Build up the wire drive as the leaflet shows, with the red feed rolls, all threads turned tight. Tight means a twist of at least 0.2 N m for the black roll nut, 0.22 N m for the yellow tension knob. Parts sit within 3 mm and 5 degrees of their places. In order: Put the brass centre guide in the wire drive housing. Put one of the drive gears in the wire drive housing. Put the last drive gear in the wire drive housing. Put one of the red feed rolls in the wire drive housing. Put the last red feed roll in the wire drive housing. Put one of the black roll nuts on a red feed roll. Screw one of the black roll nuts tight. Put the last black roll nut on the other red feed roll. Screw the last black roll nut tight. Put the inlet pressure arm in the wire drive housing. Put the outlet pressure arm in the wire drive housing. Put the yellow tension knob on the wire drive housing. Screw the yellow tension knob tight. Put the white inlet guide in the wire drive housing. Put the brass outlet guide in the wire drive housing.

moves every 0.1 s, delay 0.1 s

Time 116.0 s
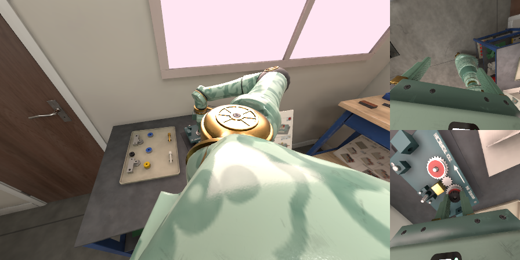C542 R509628390500600500492500400024e562542352 L376546177499600500527500596110e427509129 E426542

R499499498499556500500e504510497
R499499498499556501500
R499499498500556501500
R499500498500556501500e503509498
R499500498499556501500e503513496 Le500502500
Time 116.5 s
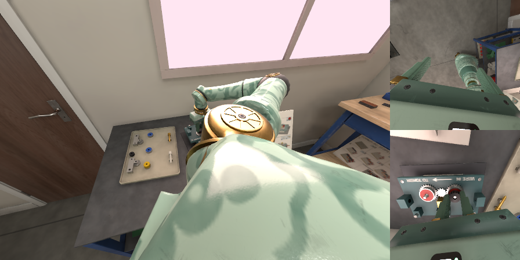C542 R508628390500600500411500454024e563547351 L376546177499600500527500596110e427509129 E426542

R499500498499556501500
R498500498499556501500e501513497
R498500499500555501500
R498499499500556501500e502516495
R499499499500556501500
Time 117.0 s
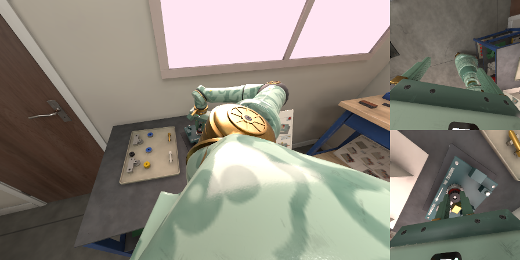C542 R508628390501600500415500552024e564552350 L376546177499600500527500596110e427509129 E426542

R498499499500556501500
R499499499500555502500e501516495
R499499500500555502500
R499499500500556501500e500518494
R499499500500556501500
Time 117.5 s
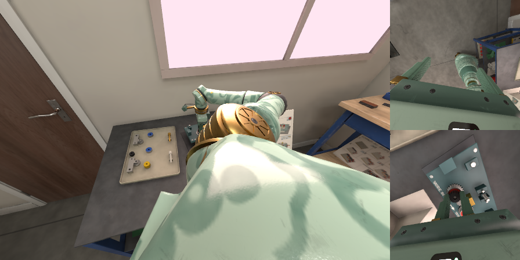C542 R508628390500600500500500600024e565560347 L376546177499600500527500596110e427509129 E426542

R499499500500556501500e498519494
R500499500500556501500
R500499500500552501500
R500499500500533501500
R500499500500513501500
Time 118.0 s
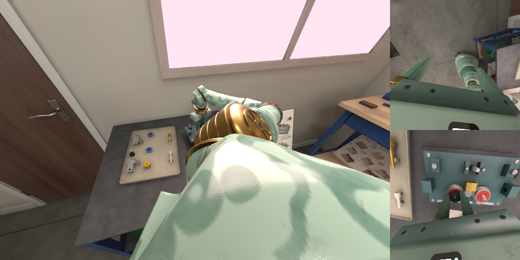C542 R508629390500600500582500557024e564568345 L376546177499600500527500596110e427509129 E426542

hold
hold
R500499500500500500511
hold
hold
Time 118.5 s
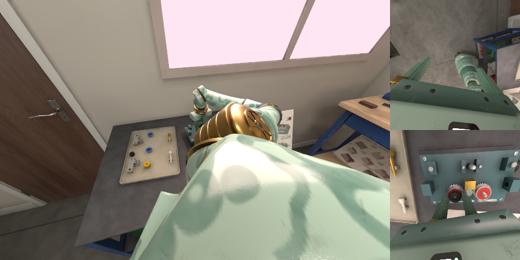C542 R508629390500600500585500553035e564569344 L376546177499600500527500596110e427509129 E426542

hold
R500500500500496500500
R500500500500477500500e501497501
R500499499500457500500
R500498499500448500500
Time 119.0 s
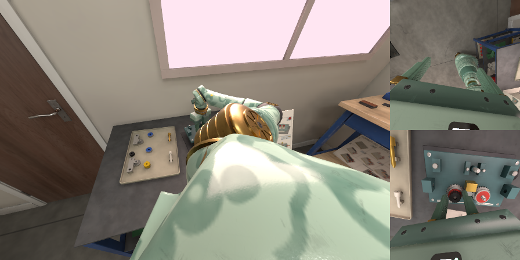C542 R508628390500600500571500570035e564569345 L376546177499600500527500596110e427509129 E426542

R499498499500446500500e502483505
R499499500500445500500
R500499500500445500500e501486504
R500499500500445500500
R500499499501445500500
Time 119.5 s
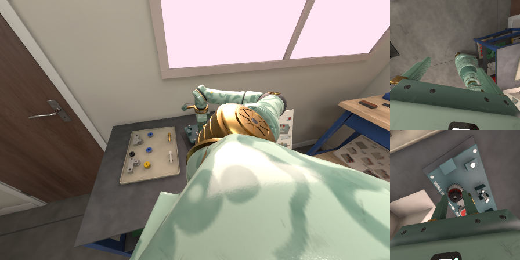C542 R508628390500600500480500598035e565560347 L376546177499600500527500596110e427509129 E426542

R500500499501445500500e500485504
R500500499500446500500
R500499500500446500500e498489504
R501499500500445500500
R501500499500445500500e498491503
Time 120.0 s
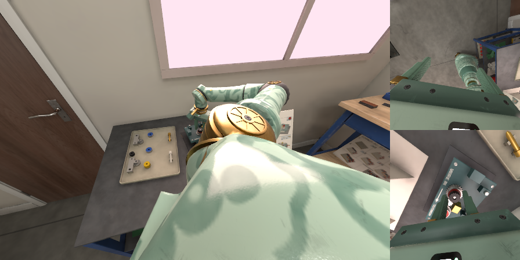C542 R508628390499600499407500536035e565552350 L376546177499600500527500596110e428509129 E426542

R501500499501445499500
R501500500501445500500e498491503
R500500500500445500500
R500499500500445500500e498492502
R501499500500446500500
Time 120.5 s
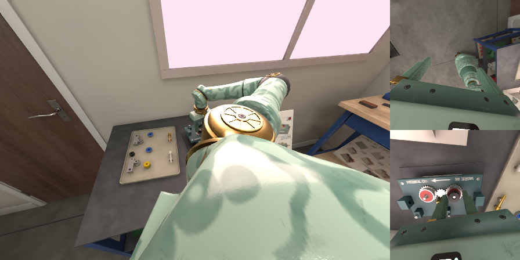C542 R508628390500600500420500440035e563547351 L376546177499600500527500596110e427509129 E426542

R501499500500445500500
R501500500500445500500e498492502
R500500500500445500500
R500500500500446500500e497494502
R501500500500445500500
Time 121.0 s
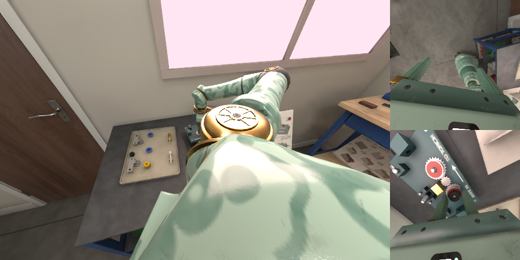C542 R508628390500600500508500400035e562542353 L376546177499600500527500596110e427509129 E426542

R500499501501445500500e497495502
R500499501501445500500
R500500500500445500500e497496502
R501500500500445500500
R500499500500448500500
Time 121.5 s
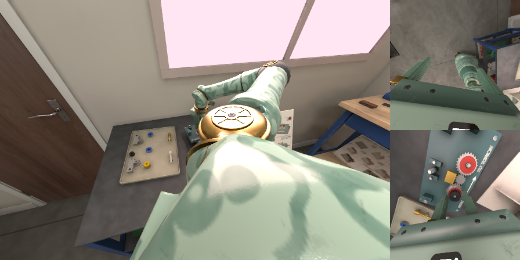C542 R509628391500600500588500453035e561539353 L376546177499600500527500596110e427509129 E426542

R500500500500462500500e497498502
R500501500500478500500
R500501500500491500500
hold
hold
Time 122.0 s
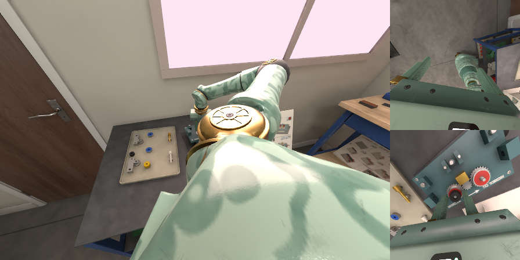C542 R509628391500600500600500500035e560537354 L376546177499600500527500596110e427509129 E426542

R500500500500500500465
hold
hold
hold
R499500500500504500500
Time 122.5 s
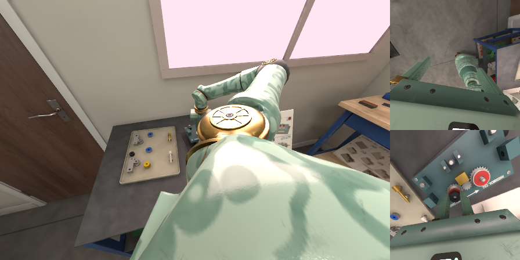C542 R509628391500600500600500500024e560537354 L376546177499600500527500596110e427509129 E426542

R500500500500522500500
R500500500500541500500e502505499
R500500499500551500500
R500500499500553500500e502507499
R500500499500554500500
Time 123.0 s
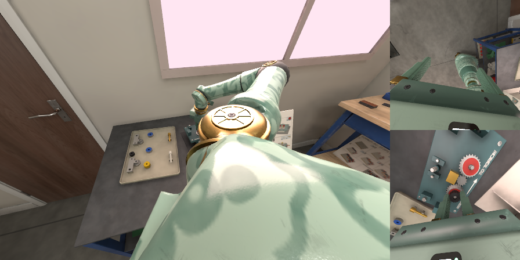C542 R509628391501600500583500444024e560539354 L376546177499600500527500596110e427509129 E426542

R500500499500553501500e503507498
R500500499500553501500
R500500498500553500500e503507498
R500500498500554500500
R500500498500554501500e504509497
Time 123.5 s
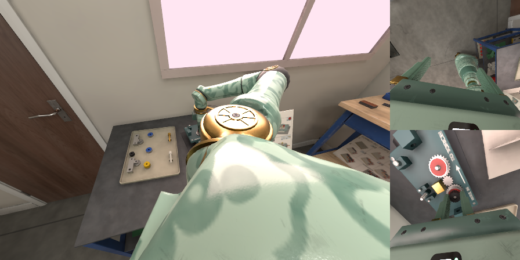C542 R509628390501600500500500400024e561542353 L376546177499600500527500596110e427509129 E426542

R499500498500553501500
R499500498499553500500e504509497
R499500498499553500500
R499500498499554501500e503509498
R499500498500554501500
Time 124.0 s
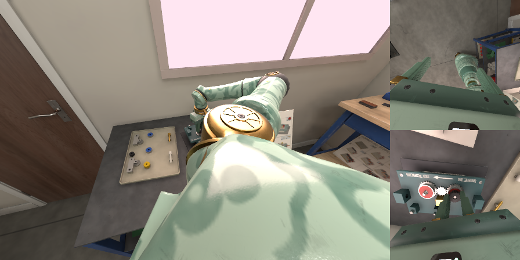C542 R508629390501600500417501444024e562546352 L376546177499600500527500596110e427509129 E426542

R499500498500553501500e503511496
R499500498499553501500
R498500498499554501500e502514496
R498500498500554501500
R498500499500553501500
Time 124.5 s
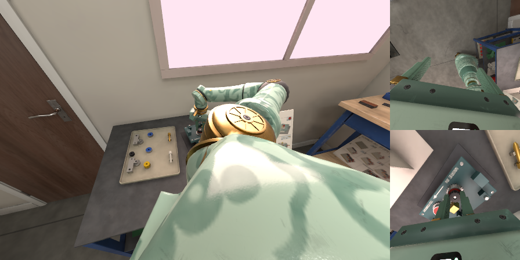C542 R508629390501600500407501538024e564551350 L376546177499600500527500596110e427509129 E426542

R499500499500553501500e503513495
R498500499500553502500
R498500499500553502500e502517494
R499500499500553502500
R499500500500554501500e501517494
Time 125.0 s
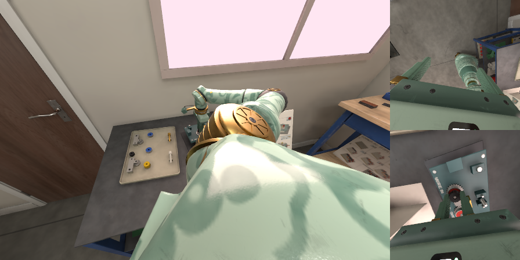C542 R508629390500600500479500598024e565558348 L376546177499600500527500596110e427509129 E426542

R499500500500554501500
R500500500500555501500e499518494
R501500500500551501500
R501500499499532500500
R501500499499513500500
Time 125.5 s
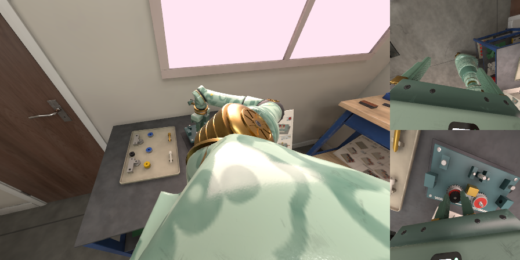C542 R508629391500600501565499576025e564566345 L376546177499600500527500596110e427509129 E426542

hold
hold
R500500499500511500500
R501500499500520500500e499509497
R500500499500516500500
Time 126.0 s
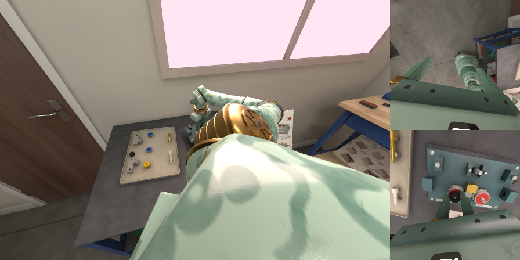C542 R508629390500600500575500566025e564567345 L376546177499600500527500596110e427509129 E426542

hold
hold
hold
R500500500500500501510
hold
hold
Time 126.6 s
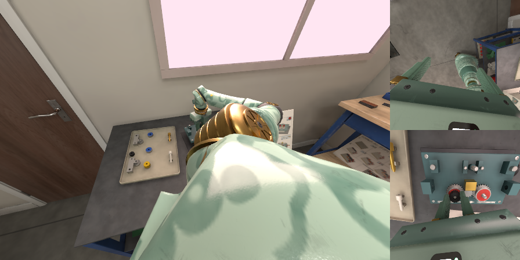C542 R508629390500600500581500558032e564569345 L376546177499600500527500596110e427509129 E426542

hold
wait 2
R500488500
R498477499500497500500
R486475495500483499500
R473479492500468499500e489482516
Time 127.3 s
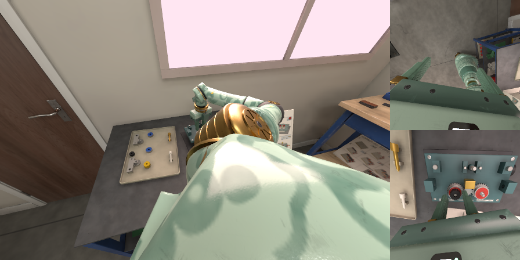C542 R508624390499600500580500560034e565566345 L376546177499600500527500596110e427509129 E426542

R465487490500459499500e484484518
R463493489500455500500e480485519
R463498489500454500500e478485519
R463500489500455500500
R463501489500455500500
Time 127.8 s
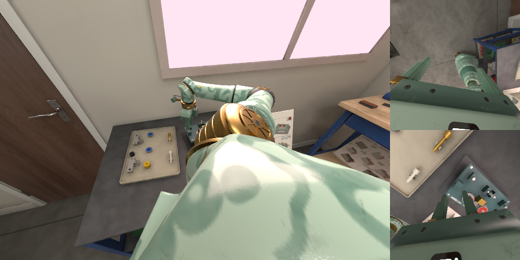C542 R491618385500600501521499598034e556558354 L376546177499600500527500596110e427509129 E426542

R463501489500455500500e471477518
R463502488499455500500e468476517
R463503488499455500500e465479515
R463503489500455501500
R463503489500455501503
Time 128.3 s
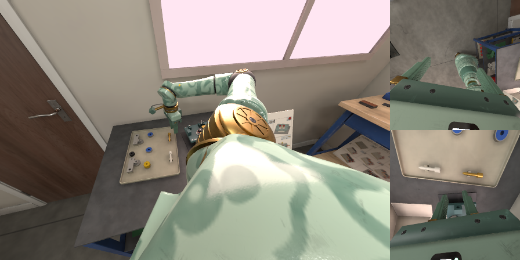C542 R471619380501600500442500582034e539547364 L376546177499600500527500596110e427509129 E426542

R463503489500455501500
R463503489500455501500
R463503489500455500500
R463503489500454500500
R463502489500454501500
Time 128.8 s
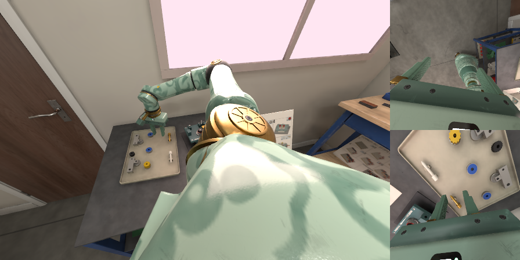C542 R452621374500600499401500513037e519541367 L376546177499600500527500596110e427509129 E426542

R464503490500455501500
R464504489500455501500
R463505489500455501500
R464506489501455501500
R464508489501455501500
